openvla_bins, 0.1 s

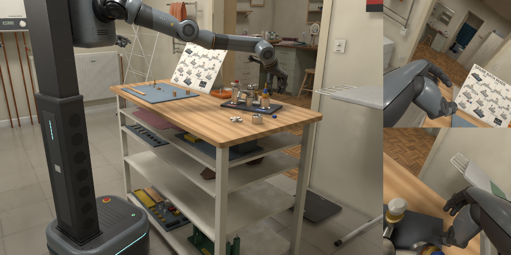R 395 -171 1522, 0 95 33, 83 -18 53, 45, tips 14 18 123, 27 80 125, 6 80 124, -13 41 66. L -421 -543 2075, 83 49 -27, -46 30 -84, 19, tips 17 -22 124, 26 -71 125, 6 -44 75, -13 -40 67. Base. Camera 1288, -1 -94 -34

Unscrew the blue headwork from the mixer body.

126 127 131 128 127 128 132 128 127 128 128 128 128 128 128 128 128 128 128 128 128 128 128 128 128 51 128 128 128 128 128 128 128 128 128 128 128 128 128 128 128
